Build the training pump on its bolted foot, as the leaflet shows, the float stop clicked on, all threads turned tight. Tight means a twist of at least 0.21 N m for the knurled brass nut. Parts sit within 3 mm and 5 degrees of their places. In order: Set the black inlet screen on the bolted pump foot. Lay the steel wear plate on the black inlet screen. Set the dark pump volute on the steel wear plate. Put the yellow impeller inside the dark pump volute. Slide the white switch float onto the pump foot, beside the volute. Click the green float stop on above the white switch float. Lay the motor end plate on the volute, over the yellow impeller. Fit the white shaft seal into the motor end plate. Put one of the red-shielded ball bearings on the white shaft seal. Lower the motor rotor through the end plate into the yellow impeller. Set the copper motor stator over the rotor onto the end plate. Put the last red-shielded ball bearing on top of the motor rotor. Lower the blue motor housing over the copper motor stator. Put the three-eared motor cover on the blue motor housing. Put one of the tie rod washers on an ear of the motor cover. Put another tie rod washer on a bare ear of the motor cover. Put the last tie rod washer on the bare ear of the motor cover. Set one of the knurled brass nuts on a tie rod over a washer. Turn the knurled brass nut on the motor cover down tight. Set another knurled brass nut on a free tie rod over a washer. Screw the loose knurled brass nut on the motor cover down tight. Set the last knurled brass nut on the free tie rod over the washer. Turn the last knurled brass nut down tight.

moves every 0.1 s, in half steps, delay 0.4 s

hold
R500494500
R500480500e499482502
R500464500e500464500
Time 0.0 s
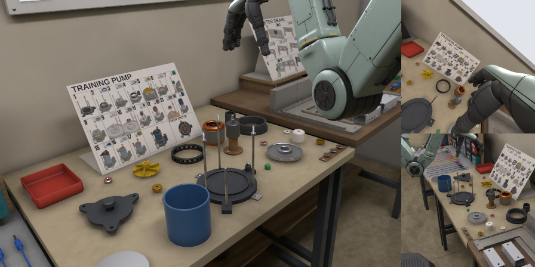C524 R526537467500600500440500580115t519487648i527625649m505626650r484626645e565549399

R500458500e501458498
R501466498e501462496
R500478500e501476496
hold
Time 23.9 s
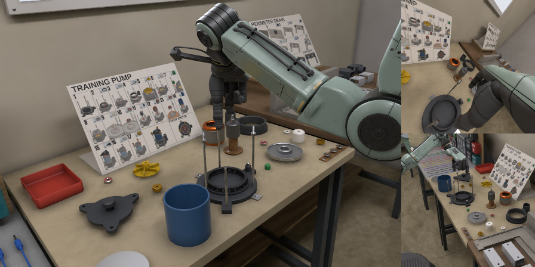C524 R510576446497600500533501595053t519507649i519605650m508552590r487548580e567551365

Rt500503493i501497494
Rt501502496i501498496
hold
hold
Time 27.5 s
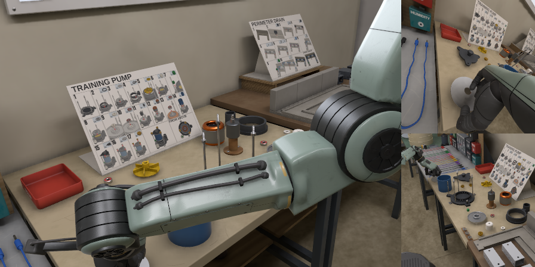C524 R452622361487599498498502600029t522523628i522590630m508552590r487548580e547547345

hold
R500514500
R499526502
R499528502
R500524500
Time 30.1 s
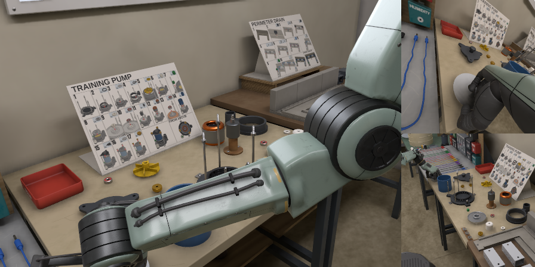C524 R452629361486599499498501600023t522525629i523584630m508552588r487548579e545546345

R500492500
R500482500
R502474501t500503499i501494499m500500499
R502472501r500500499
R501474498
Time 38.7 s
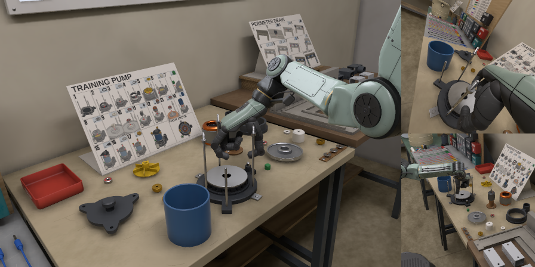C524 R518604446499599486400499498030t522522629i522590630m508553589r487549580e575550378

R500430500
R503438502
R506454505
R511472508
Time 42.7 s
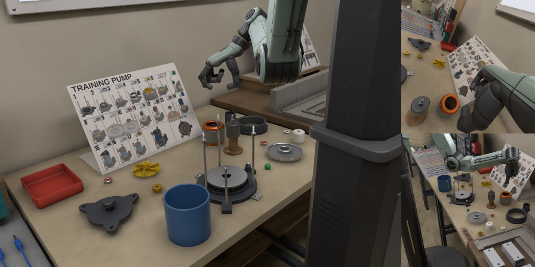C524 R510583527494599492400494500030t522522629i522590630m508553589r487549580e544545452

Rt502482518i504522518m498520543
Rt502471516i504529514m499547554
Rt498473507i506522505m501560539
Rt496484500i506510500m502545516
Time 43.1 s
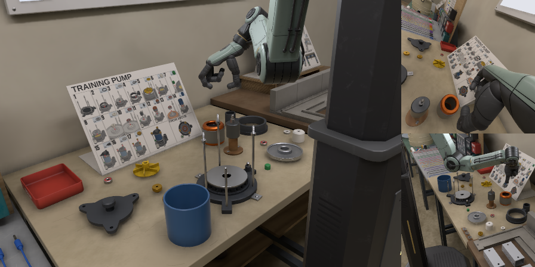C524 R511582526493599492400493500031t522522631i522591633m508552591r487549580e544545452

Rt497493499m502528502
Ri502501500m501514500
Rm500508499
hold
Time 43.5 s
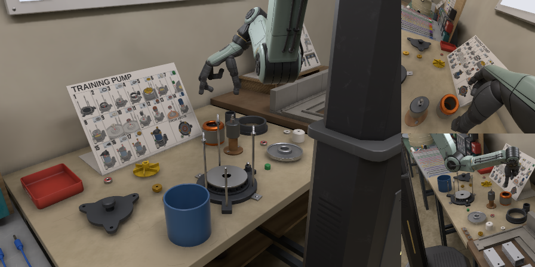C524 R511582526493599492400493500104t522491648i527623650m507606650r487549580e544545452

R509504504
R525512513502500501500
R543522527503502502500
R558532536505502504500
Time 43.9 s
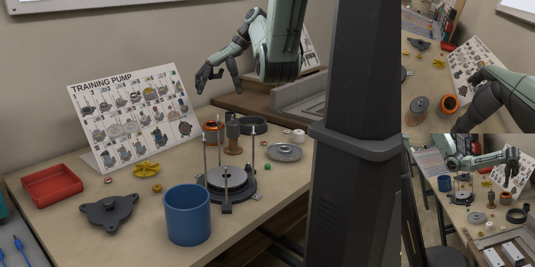C524 R510582526493599492400493500115t520487647i530625649m508625650r487549580e544545452

R570538540505502504500
R575542543505502504500
R575542543506502502500
R575538543506504502500
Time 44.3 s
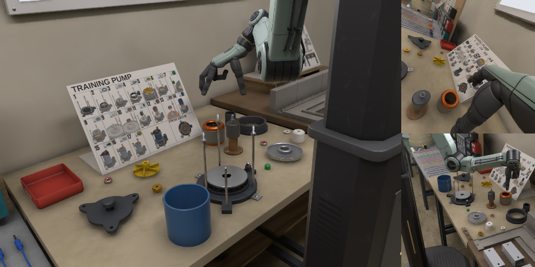C524 R517586530492599494400492501115t520487647i530625649m508626650r487549580e547544455

R564540538506504502500
R547544527
R526540515504500498500
R508528506
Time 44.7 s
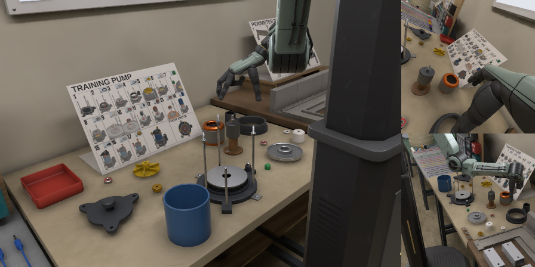C524 R533595540488599497401488502115t520487647i530625649m508626650r487549580e555539463

R500518500
R498510499
R500506500
R500504500
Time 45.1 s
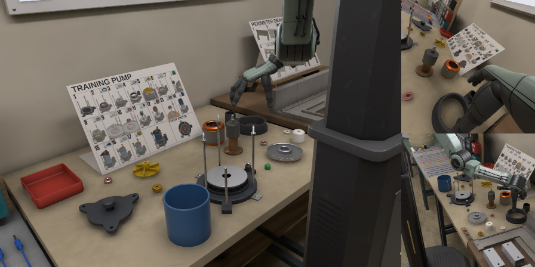C524 R542604545487599500401487502115t520487647i530625649m508626650r487549580e558535468

hold
hold
R500502500
R499516502
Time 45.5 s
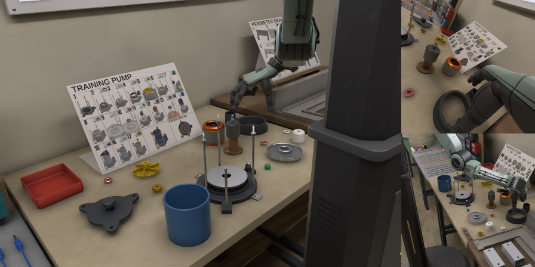C524 R542606545488599500401488502115t520487647i530625649m508626650r487549580e558535468

R499532502499500502500
R499540502
R500540503
R499538502
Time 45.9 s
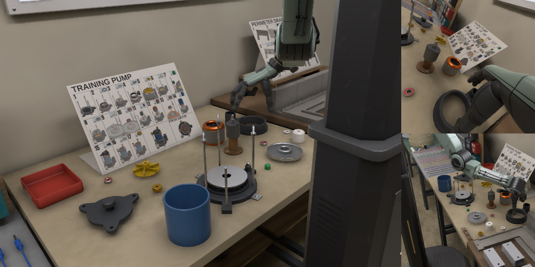C524 R542607545488599500401488503115t520487647i530625649m508626650r487549580e558535469

R500532500
R500526500
R502516501
R500508500
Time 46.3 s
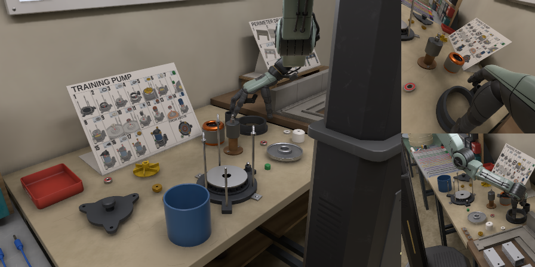C524 R542616546487599499401487503115t520487647i530625649m508626650r487549580e560531474

hold
hold
Rt500507501i500498500m500498500
Rt500510501i500495501m500495500
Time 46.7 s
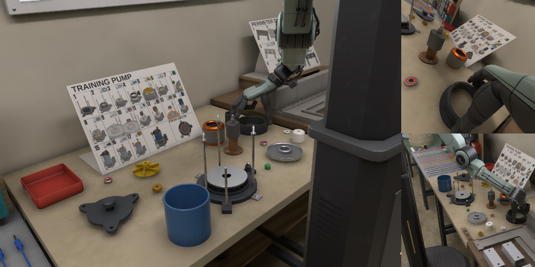C524 R542621546487599499401487502115t520487647i530625649m508626650r487549580e561529477

Ri500494500m500495500
Rt499501501i500499500m500495500
Rt500517503i500492502m500493501r500500498
Rt501535503i499484504m500485501r500500496
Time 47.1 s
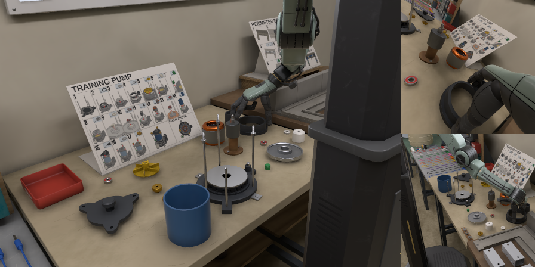C524 R542621546487599500401487502113t520491648i530623650m508624650r487549580e560529476

Rt501549499i499477503m500479500
Ri499476503m500478500r500500496
R500498500t501545499m500477500r500500497
R498492499i498476504r500500497
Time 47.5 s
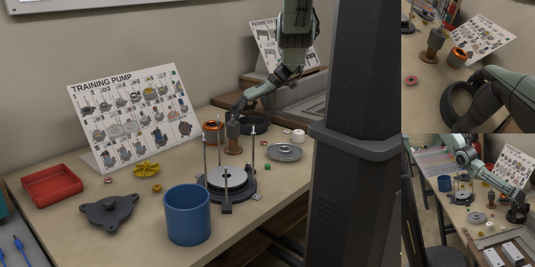C524 R542621546487599500401487502109t520494649i531622650m508622650r487549578e560529476

R498484499r500501497
R500480500
R498484499t501535496i499488500r500501497
R497480500t502531487i500474493m500474495r500501497
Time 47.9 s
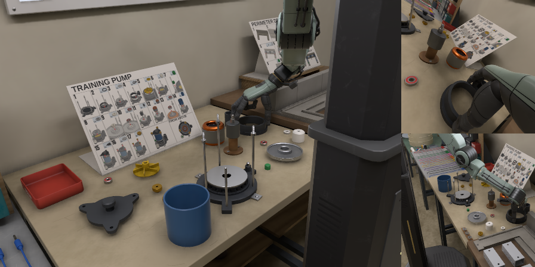C524 R542620546487599500401487503106t520496649i532621650m508622650r487549573e560530476

R498482499t501522490i500477493m500477495
Rt502521491i499476493m499475495r500501498
R500496500t497477509i501504502m500507504r500498511
Rt497477511i502505504m501509505
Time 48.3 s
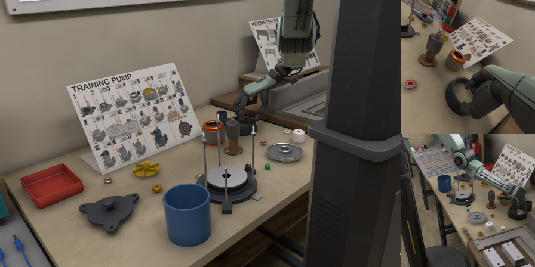C524 R542615546487599500401487503027t522546645i529590652m508594649r487550570e559532472

Rt498483508i502503503m501505504
Rt499500501i501496500m500496500
Rt500507500i500493500m500495500
Ri500494500m500495500
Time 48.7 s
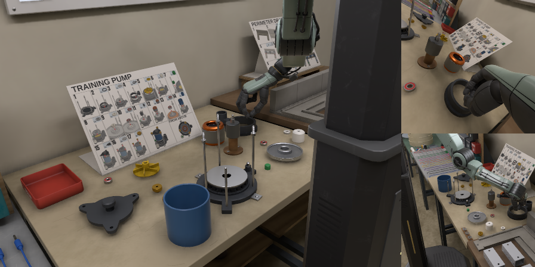C524 R542614546487599500401487502019t520542647i530578650m508584649r487548577e559533472

Rt500504500i500494500m500495500
Rt500504500i500494500m500495500
Rt500504500i500494500m500495500
Rt500504500i500494500m500495500
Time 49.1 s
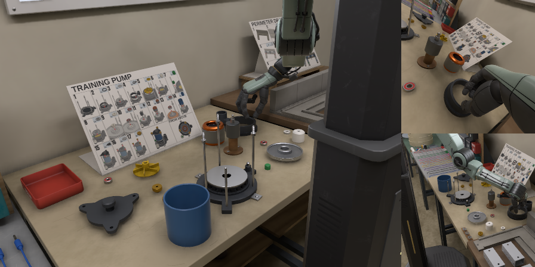C524 R542614546487599500401487502012t520544649i531572650m508579650r487548580e559533472

Rt500495500i499502500m500495500
R498494499t500491500i499507500m500501500
R496486499500502497500t500488500i500513500m500506500
R493484500t500488500i500512500m500509500
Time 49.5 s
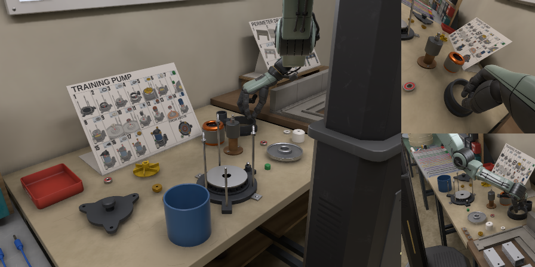C524 R542614546487599500401487502001t520549649i531565651m508572650r487548580e559533472

R491484498t500488500i500511500m500510500
R490486500500500497500t500489500i500510500m500511500
R490486500501502496500t500489500i500510500m500511500
R490486500t500489500i500511500m500511500
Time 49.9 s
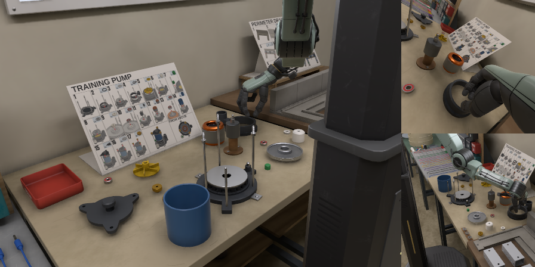C524 R541612546489599500401489503020t520537649i531576650m508576650r487548580e558534470

R488488499500502497500t500489500i500511500m500511500
R487488500498504496500t500489500i500511500m500511500
R487488500500502497500t500489500i500511500m500510500
R489488502501502496500t500489500i500511500m500510500
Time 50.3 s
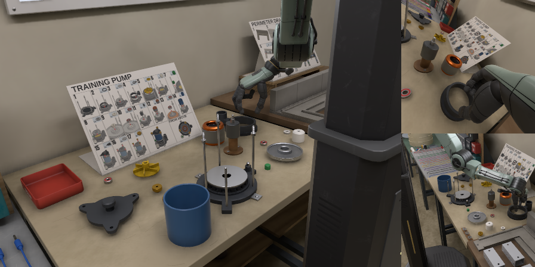C524 R539608546491600500401491504048t519523649i531590650m508590650r487548580e556536468

R488490499501502496500t500489500i500510500m500511500
R488492499500502497500t500489500i500510500m500511500
R489492502500502497500t500489500i500510500m500511500
R490492503500502497500t500489500i500510500m500510500
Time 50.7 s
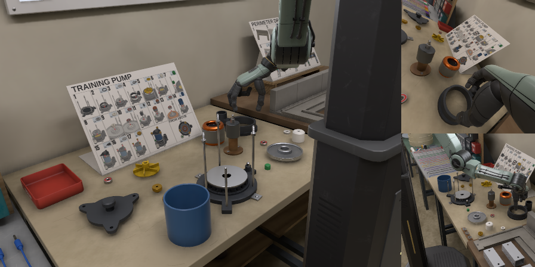C524 R537606546494600500400494506076t519509649i531604651m508604650r487548580e554538466

R492494501500502497500t500489499i500507500m500510500
R493494500500502497500i500507499m500508500
R493494500500502497500
R493498500i500503499
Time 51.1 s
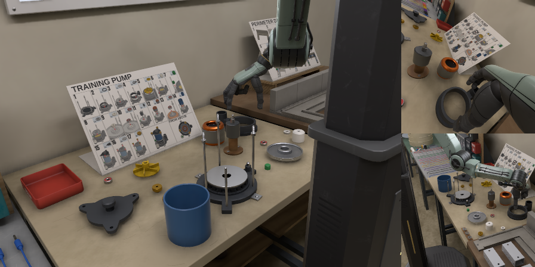C524 R534604546496600500400496508105t519494649i531619651m508618650r487548580e553538465

R493500500500500497500
hold
R496500499
R496500499500502500500
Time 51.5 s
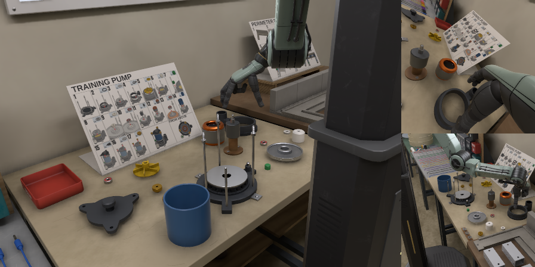C524 R533603546498600500400498509115t519487647i531625649m509626650r487548580e552539464

R497500500
R498504499
R498510499501500498500
R498512499
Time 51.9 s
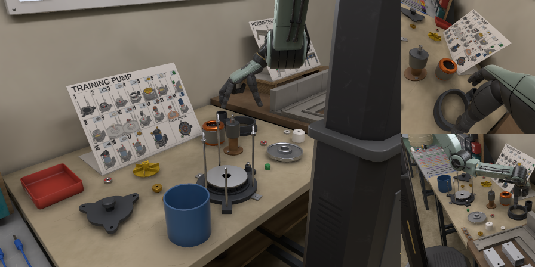C524 R532603546499600500400499510115t519487647i531625649m509626650r487548580e551539464

R500512500
R500510500
R500508500
hold
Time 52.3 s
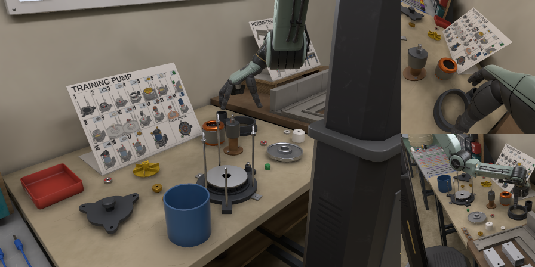C524 R532605546500600500401500510115t519487647i531625649m509626650r487548580e551539463

R500502500
hold
hold
hold
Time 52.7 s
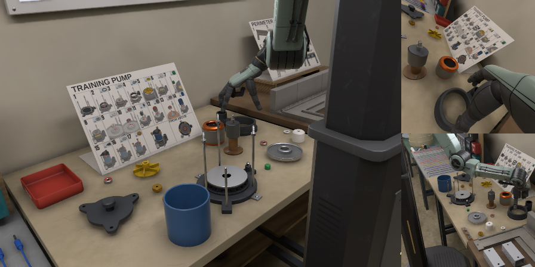C524 R532607546500600500401500510115t519487647i531625649m509626650r487548580e551539464

R500516500
R500532500
R500540500
R500540500498500499500
R500538500
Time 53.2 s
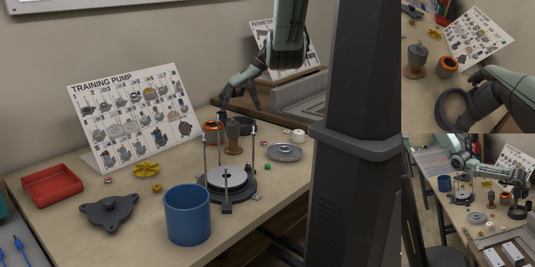C524 R532608546500600500401500510115t519487647i531625649m509626650r487548580e551539464

R500532500
R500524500
R500516500
hold
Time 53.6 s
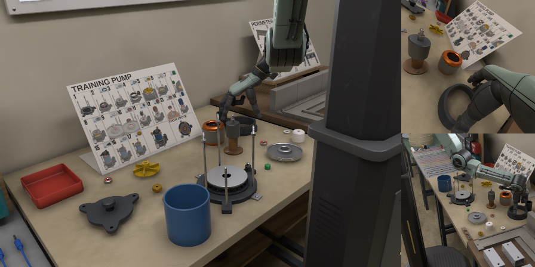C524 R532617546500600499401501510115t519487647i531625649m509626650r487548580e551537467

hold
Rt500503502i500496501m500498500
Rt500506502i500493501m500495500
Rt500504501
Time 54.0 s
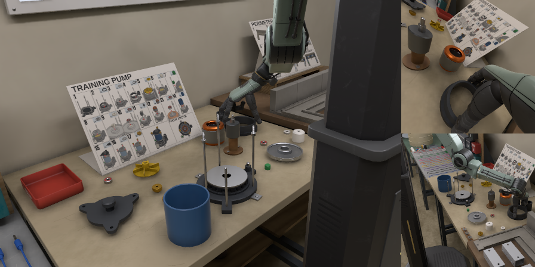C524 R532621546501600499401501510115t519487647i531625649m509626650r487548580e551537468

Rt500499500i500501500m500496500
Rt500503501i500498501m499500500
Rt500518504i499490502m500493500r500500498
Rt501535505i499481503m500485501r500500496
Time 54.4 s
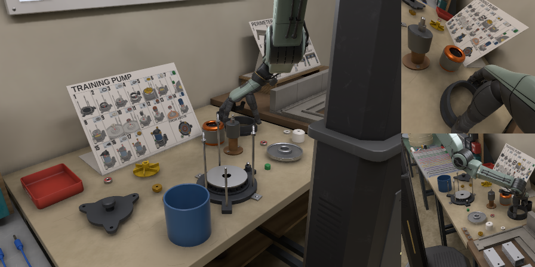C524 R532621546501600499401501510113t519490648i531621650m508622650r487548580e551537468

Rt501547503i499476503m500479500
Rr500500496
R500500500500500503500t501545502i498477503r500500497
R500498500r500500497
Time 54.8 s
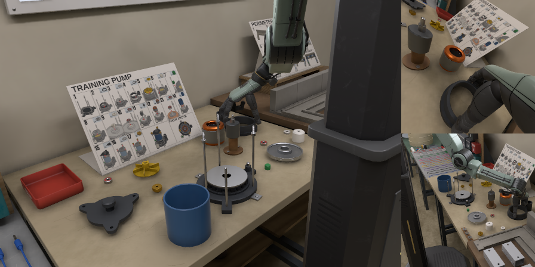C524 R532621546501600499401501510110t519491649i531621650m508621650r487548578e551537468

R500492500r500501497
R500486500
R500478500m500479500r500501497
R500472500
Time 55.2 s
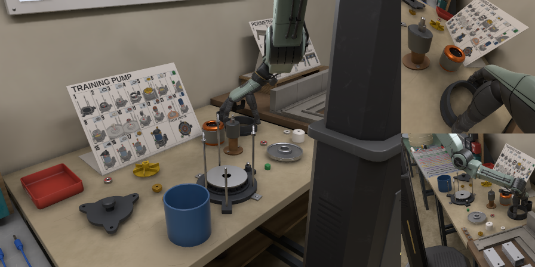C524 R532621546501600499401501510109t520493649i531620650m508621650r487549573e551537467

R498470499r500501497
R500474500
R500484500
Rr500501499
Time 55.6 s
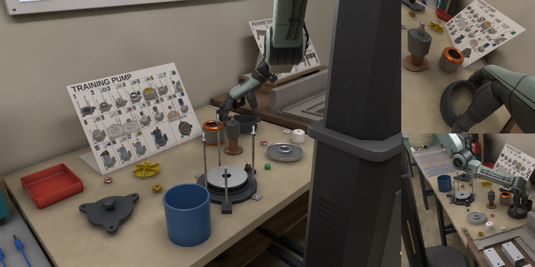C524 R532617546500600499401500510109t520493649i531620650m508621650r487550570e551538466

hold
hold
R497480498502506501500
R495462494502514501500
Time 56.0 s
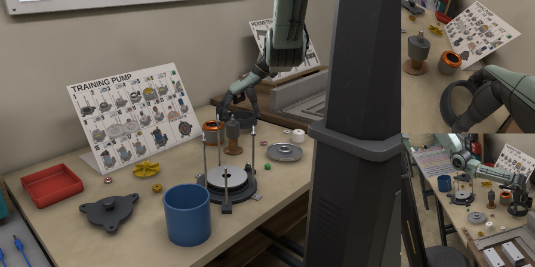C524 R532614546500600499401500510109t520493649i531620650m508621650r487551567e551538465

R490452487502524501500
R484450481502530501500
R478448476502534501500
R475448474502536501500
R469450467503534500500
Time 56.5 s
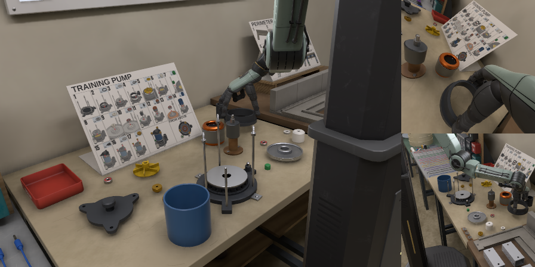C524 R531609545500600499402500518109t520493649i531620650m508621650r487551567e550542459

R466450462503534500500
R459450457502536501500
R456450455502536501500
R454450451500534500500
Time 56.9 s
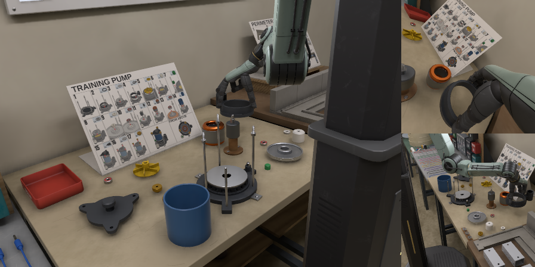C524 R526598540501600500410500543109t520493649i531620650m508621650r487551567e546548444

R454452451500534500500
R455452454502534501500
R456452452502534501500
R456452452500536500500
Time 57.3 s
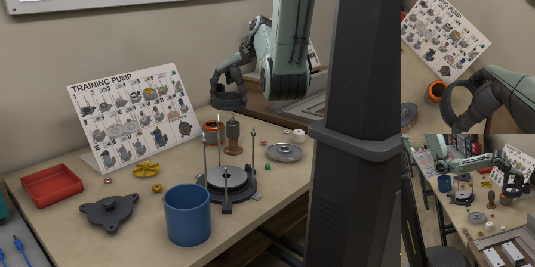C524 R517587531501600501425500566109t520493649i531620650m508621650r487551567e543552429

R457454453500536500500
R458452456501534498500
R459452457501534498500
R461452459500532500500
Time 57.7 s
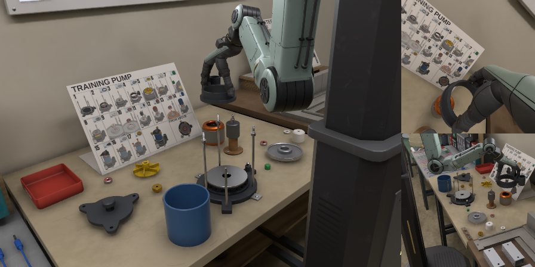C524 R507577520502600501445500584109t520493649i531620650m508621650r487551567e542553418

R466458462500530500500
R475468474500522500500
R483478483500514500500
R492488491
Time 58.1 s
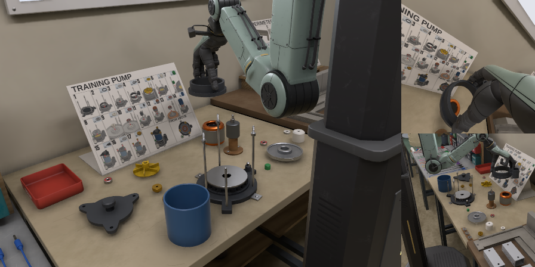C524 R498567510503600501470500595109t520493649i531620650m508621650r487551567e542553416

R498494499
Rt500543502i498476503
hold
hold
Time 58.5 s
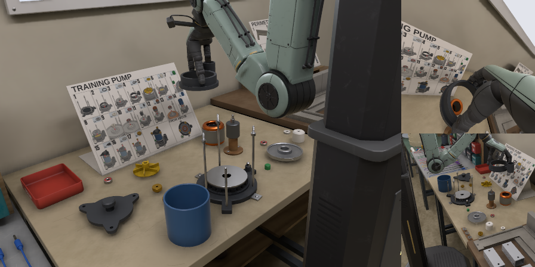C524 R493561505503600500485500599109t520493649i531620650m508621650r487551567e540553417

R500496500501500498500 B494500500
B483500500
B471500500
B461500501
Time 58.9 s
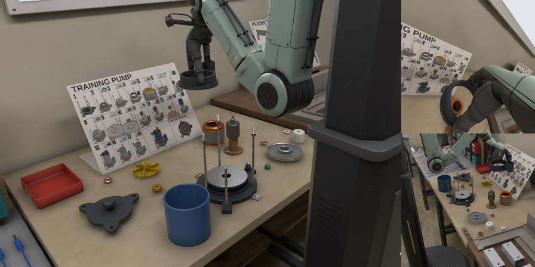C524 R493561505503600500485501599109t519493649i531620650m508621650r487551567e540553418

B453500501
B448500501
B445500501
B445500501
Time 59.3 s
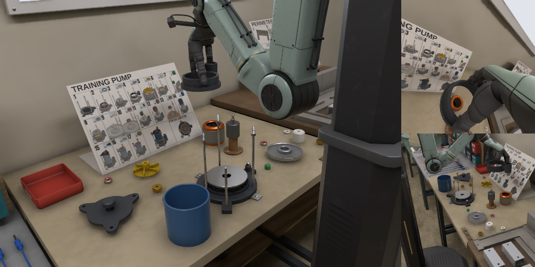C524 R497562498504600499485501599108t519493649i531620650m508621650r487551567e546553408

B448500501
B453500501
B460500500
B470500500
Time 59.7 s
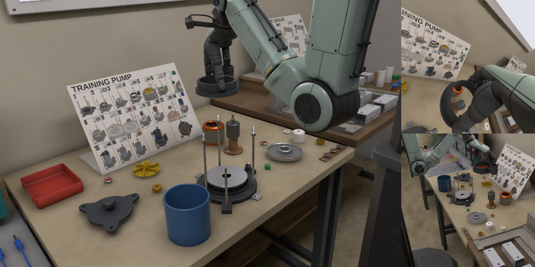C524 R510561478504600500484501599109t519493649i531620650m508621650r487551567e559553388

R498500503 B482500500
hold
hold
hold
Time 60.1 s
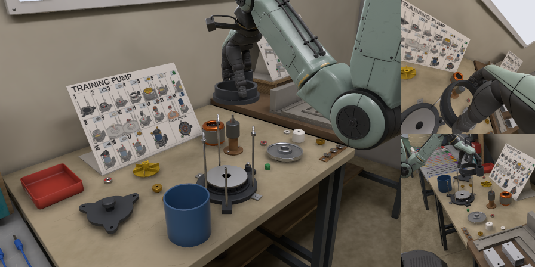C524 R521561461503600500484500599109t519493649i531620650m508621650r487551567e569553373

hold
hold
hold
Rt502543502
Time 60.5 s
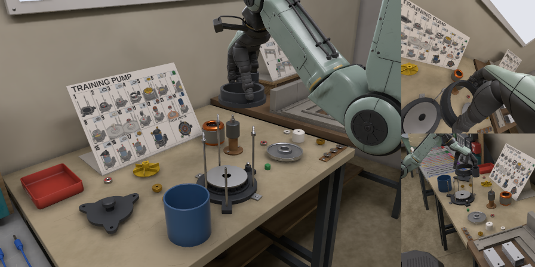C524 R522561459503600500484501599109t519493649i531620650m508621650r487551567e570553372

hold
hold
hold
R494500491501508498500
